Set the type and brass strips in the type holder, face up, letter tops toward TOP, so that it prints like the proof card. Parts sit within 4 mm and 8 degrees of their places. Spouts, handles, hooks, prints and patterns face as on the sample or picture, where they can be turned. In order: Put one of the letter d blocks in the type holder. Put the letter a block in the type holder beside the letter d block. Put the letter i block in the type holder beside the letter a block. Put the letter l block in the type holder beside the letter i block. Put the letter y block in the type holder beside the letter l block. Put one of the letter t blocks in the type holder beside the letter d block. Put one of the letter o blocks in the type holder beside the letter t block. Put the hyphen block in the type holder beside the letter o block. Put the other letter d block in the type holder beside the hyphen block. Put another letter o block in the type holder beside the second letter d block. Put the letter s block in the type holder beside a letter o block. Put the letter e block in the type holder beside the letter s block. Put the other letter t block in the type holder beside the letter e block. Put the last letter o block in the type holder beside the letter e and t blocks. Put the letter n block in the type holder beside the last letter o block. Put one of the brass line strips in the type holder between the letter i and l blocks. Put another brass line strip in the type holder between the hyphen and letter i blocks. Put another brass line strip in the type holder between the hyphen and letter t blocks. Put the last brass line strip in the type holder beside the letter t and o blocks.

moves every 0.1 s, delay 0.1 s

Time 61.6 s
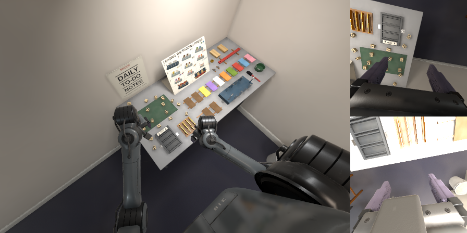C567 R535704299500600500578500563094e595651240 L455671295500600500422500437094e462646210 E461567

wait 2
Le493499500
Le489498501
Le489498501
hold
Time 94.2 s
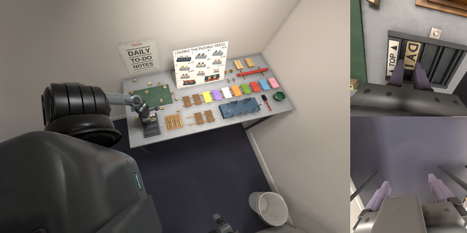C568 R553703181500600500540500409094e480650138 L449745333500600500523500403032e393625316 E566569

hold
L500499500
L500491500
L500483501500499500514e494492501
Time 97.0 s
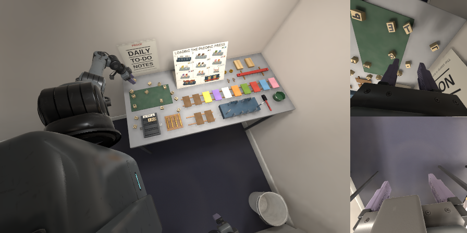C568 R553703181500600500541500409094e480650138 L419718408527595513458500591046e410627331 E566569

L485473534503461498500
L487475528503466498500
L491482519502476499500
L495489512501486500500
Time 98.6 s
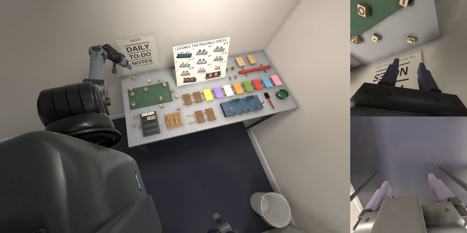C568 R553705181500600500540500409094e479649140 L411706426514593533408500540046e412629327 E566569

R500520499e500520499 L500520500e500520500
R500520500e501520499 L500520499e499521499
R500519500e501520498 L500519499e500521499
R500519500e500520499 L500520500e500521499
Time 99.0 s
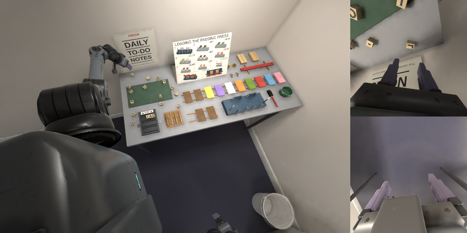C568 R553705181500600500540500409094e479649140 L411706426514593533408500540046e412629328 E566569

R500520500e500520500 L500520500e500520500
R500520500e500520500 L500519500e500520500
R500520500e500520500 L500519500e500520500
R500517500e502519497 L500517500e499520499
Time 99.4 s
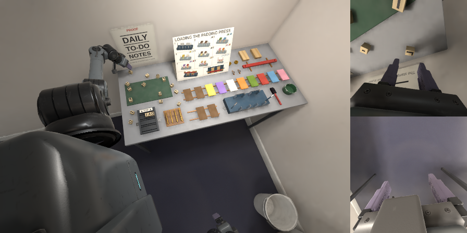C568 R553705181500600500541500409094e479649140 L411705426514593533408500540046e412629327 E566569

R500511500e504516493 L500511500e499518499
hold
hold
L500500501
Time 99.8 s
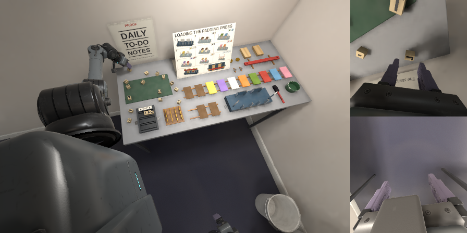C568 R553703181500600500540500409094e480650138 L411703426514593533408500540046e412631327 E566569

hold
hold
L501505501500500500490
L501510503
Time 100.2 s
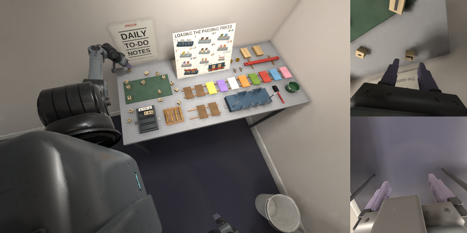C568 R553703181500600500540500409094e480650138 L411704426514593533408500540046e412631327 E566569

L501513504
L501514505500499500500
L502514505
L502512505
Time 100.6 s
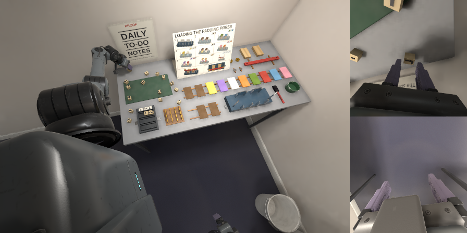C568 R553703181500600500540500409094e480650138 L411710428514593533408500539036e413629330 E566569

L501509503
L501505502
hold
hold
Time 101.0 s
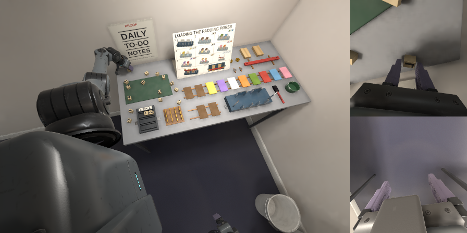C568 R553703181500600500540500409094e480650138 L412713429514593533408500539036e415627333 E566569

L499500499500500500478
hold
hold
hold
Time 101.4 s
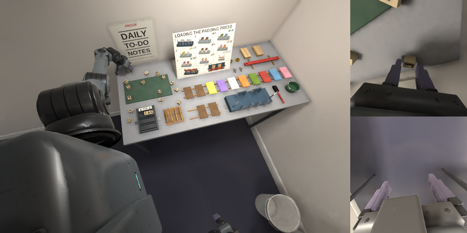C568 R553703181500600500540500409094e480650138 L412713429514593533408500539036e415627333 E566569

hold
hold
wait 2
R500498500 L500499501
R500493500e500493500 L500493501e500494500
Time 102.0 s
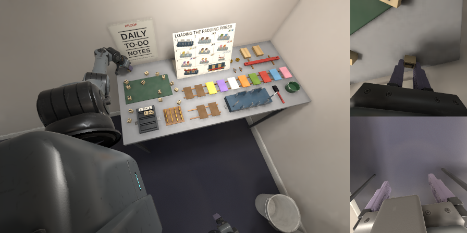C568 R553703181500600500540500409094e480650138 L412713429514593533408500539025e415627333 E566569

R500486500e500486501 L500486500e500486499
R500480500e500480500 L500480500e499481499
R500475500e503479496 L500475500e498481497
R500476500e503479496 L500475500e498482497
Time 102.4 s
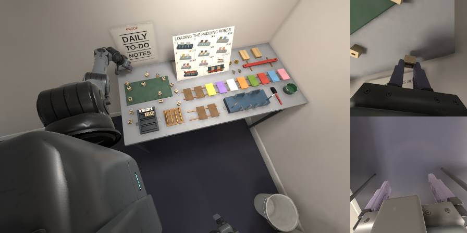C568 R553702181500600500540500409094e480651138 L412712429514593533408500539025e415629333 E566569

R500481500e500481500 L501481499e500481499
R500481500e500480501 L500481500e500480500
R500480500e500480501 L500480501e500479500
R500481500e499480501 L500481500e500480500
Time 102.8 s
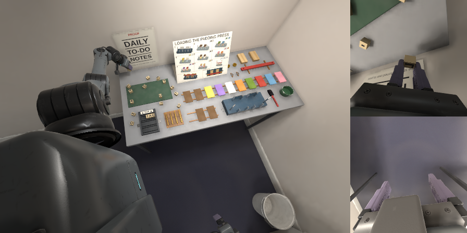C568 R553701181500600500541500409094e481651137 L412711429514593533408500539025e414629332 E566569

R500482500e500481501 L500481500e500481500
R500482500e500481501 L500481500e500481500
R500481500e500480500 L500481500e500480500
R500482500e499480502 L500483500e501479501
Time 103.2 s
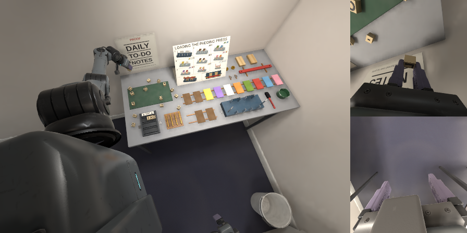C568 R553702181500600500541500409094e481651137 L412711429514593533408500539025e414629332 E566569

R500487500e496482506 L500487500e502480502
Le501489502
hold
hold
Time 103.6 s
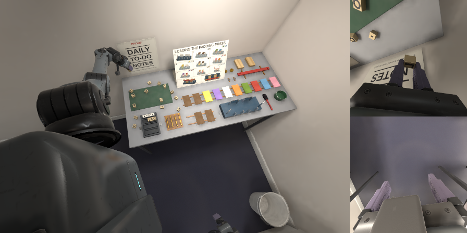C568 R553704181500600500540500409094e480650139 L412713429514593533408500539025e415627333 E566569

hold
hold
L502503494500496500500
R500499500 L505509486500490500500
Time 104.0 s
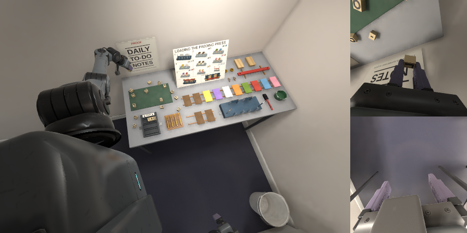C568 R553703181500600500540500409094e480650138 L412713429514593533408500538025e415627333 E566569

L509518471500481500500
L512522459500473500500
L516524447501466500500
L519523441501461500500
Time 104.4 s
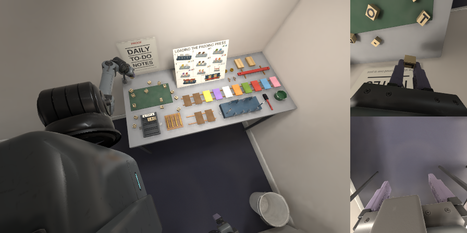C568 R553703181500600500540500409094e480650138 L416721415502593536400500506025e417641315 E566569

L520521438500459500500
L520517438500458500500
L519513437500459501500
L520511437500459501500
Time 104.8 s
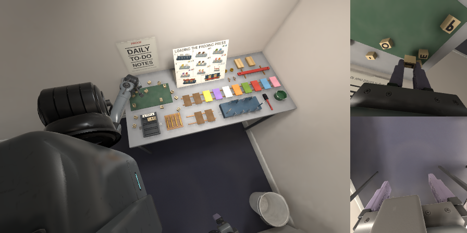C568 R553703181500600500540500409094e480650138 L425729387481593531416501446025e423652287 E566569

L520509437500459500500
L520507437499459500500
L520505435499459500500
L519504437499460501500
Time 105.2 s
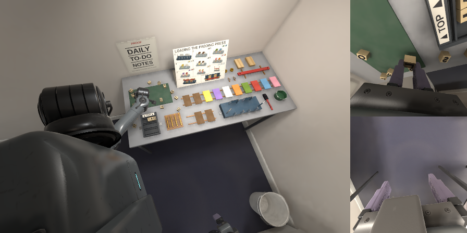C568 R553703181500600500540500409094e480650138 L434732359467593514464501407025e423653274 E566569

L518503443499463501500
L516502452499468501500
L511501467500478500500
L506500481500487500500
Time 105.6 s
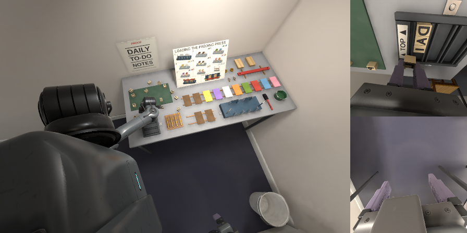C568 R553703181500600500540500409094e480650138 L442733335465593495515500401025e421652273 E566569

L502500492499494501500
hold
L499500501
hold
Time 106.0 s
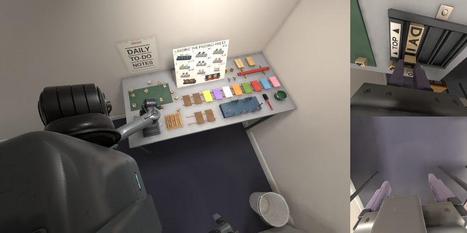C568 R553703181500600500540500409094e480650138 L443733331465593492523500403025e420652273 E566569

hold
hold
L499500501
hold
hold
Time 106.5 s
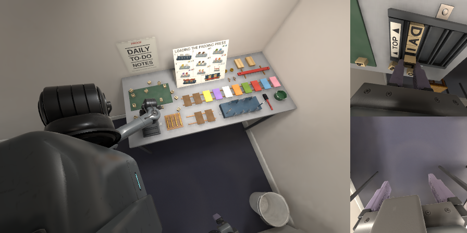C568 R553703181500600500540500409094e480650138 L443733332464593492523500403025e420652273 E566569

hold
L500505501
L501509500
L503511499500500499500
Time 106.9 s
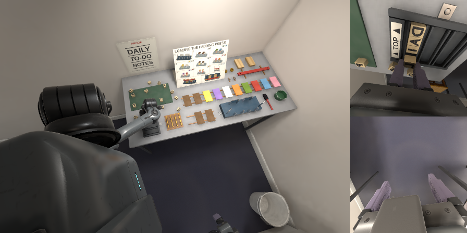C568 R553703181500600500540500409094e480650138 L442735332464593491523500403025e422652273 E566569

L501511500
L501509500
L501507500
L501505500
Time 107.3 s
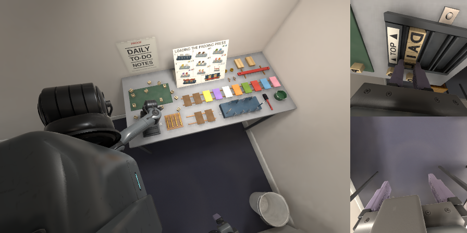C568 R553703181500600500540500409094e480650138 L443739332465593491523500403025e428653270 E566569

L500503501
hold
hold
L500500500
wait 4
L501500499
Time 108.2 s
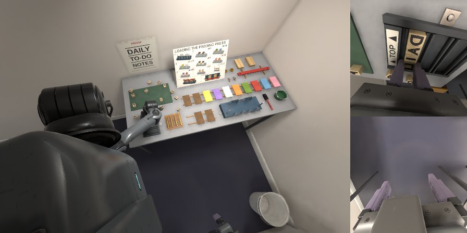C568 R553703181500600500540500409094e480650138 L443741332465593492523500403025e429654269 E566569

hold
hold
hold
L500500500500500500510
L500500500500500500507
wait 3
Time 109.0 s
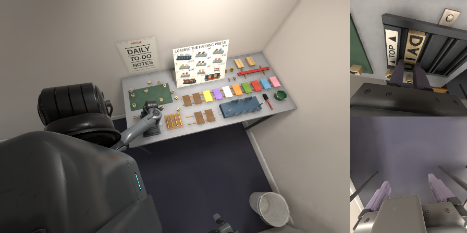C568 R553703181500600500540500409094e480650138 L443741332465593492523500403025e429654269 E566569

hold
L500496500
L500489500
L501487503500502500514
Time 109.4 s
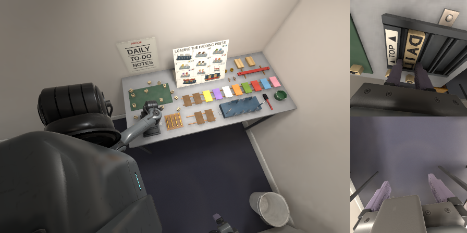C568 R553703181500600500540500409094e480650138 L444740331465593492523500403032e429654269 E566569

L505490506500507499500
L513494512500516498500
L522498519500526496500e501499499
L529500527500534494500e506501497
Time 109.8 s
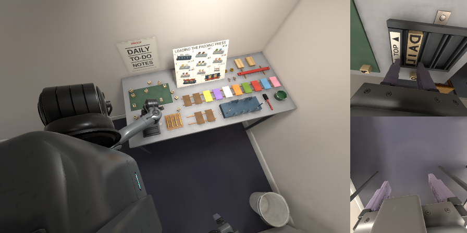C568 R553703181500600500540500409094e480650138 L446735334466594496510500401046e424653272 E566569

L534501532499540493500
L538501533498544493500
L539500533497545494500
L538500533496545494500
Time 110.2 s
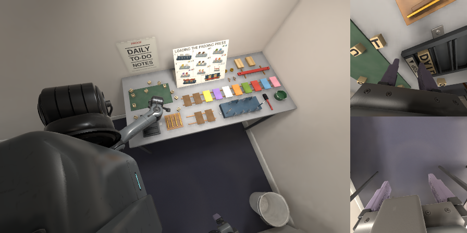C568 R553703181500600500540500409094e480650138 L461736347477597511453499412046e429654272 E566569

L538500533495545495500
L538501531494545496500
L538500530494545497500
L537501530493545498500
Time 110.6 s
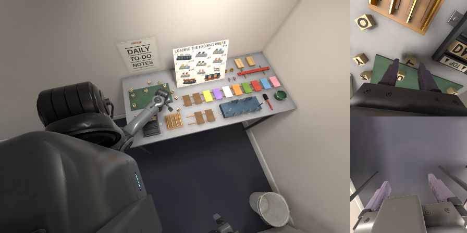C568 R553703181500600500541500409094e480650138 L478736361493599514408499462046e438656279 E566569

L536501530493545499500
L534500528494542500500
L530500524495538501500
L523500518495529501500
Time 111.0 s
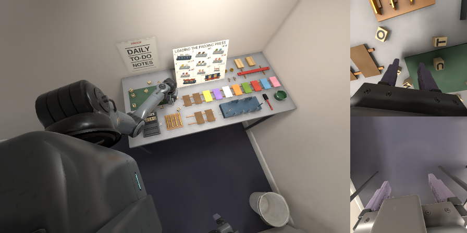C568 R553703181500600500541500409094e480650138 L494737374501600505404499529046e449653298 E566569

L515500512497519501500
L507500507499510501500
hold
L500500500
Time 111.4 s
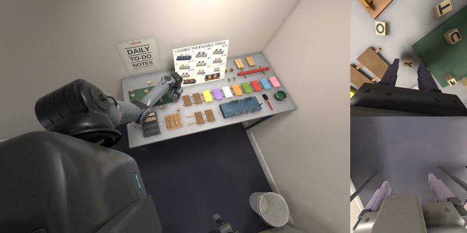C568 R553703181500600500540500409094e480650138 L501737380500600500418500558046e455649310 E566569

hold
L500500500500500500500
L500504500500501500490
L499510499500502499500
L499513499500502499500
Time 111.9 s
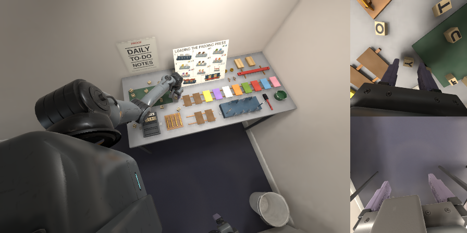C568 R553703181500600500540500409094e480650138 L501737380500600500419500559046e456649311 E566569

L499513499
L500510500500501500500
L501507500
hold
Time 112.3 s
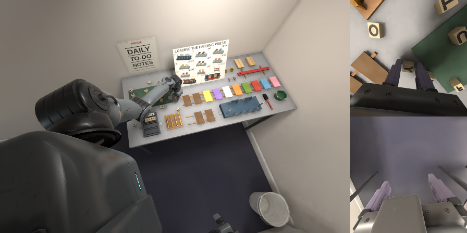C568 R553703181500600500540500409094e480650138 L501743380501600500420500561036e456648313 E566569

L500501500
L499500500500500500478
hold
L500500500
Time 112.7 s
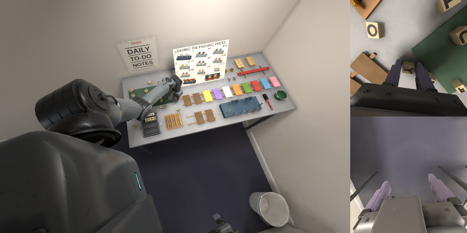C568 R553703181500600500540500409094e480650138 L501744380501600500421500561036e457647313 E566569

hold
hold
hold
hold
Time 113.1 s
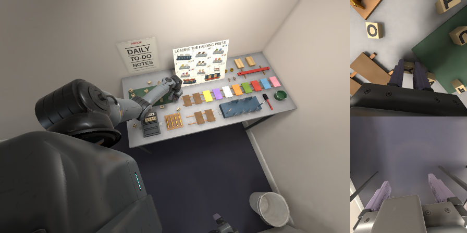C568 R553703181500600500540500409094e480650138 L501744380501600500421500561025e457647313 E566569

hold
L501490500
L500481499
L495479496500501500500
L489482491499503500500
